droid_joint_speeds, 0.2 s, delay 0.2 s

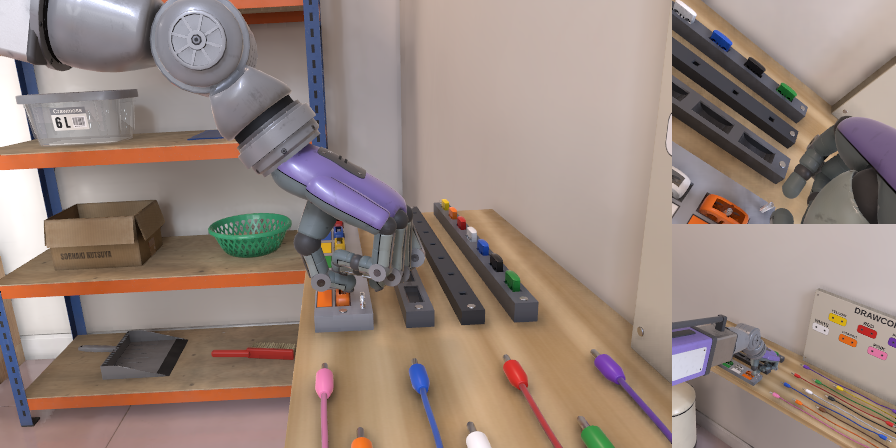R joints -14 73 73 -5 -38 9, 664 160 30, -3 0 -100, 99 15 -3, 0, tips 17 35 104, 18 61 104, 6 36 86, -9 31 78, -18 32 70. Torso joints 697. Base. Camera 740 -242 212, -22 94 -28, 98 21 -5

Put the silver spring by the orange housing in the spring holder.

[-0.01, -0.03, 0.006, -0.01, 0.03, 0.02, 1.00, 0.000, 0.005, -0.002, 0.001, -0.007, -0.002, 0.000, 0.000, 0.005, 0.000, 0.000, 0.000, 0.000, 0.000, 0.000, 0.000, 0.000, 0.000, 0.00]
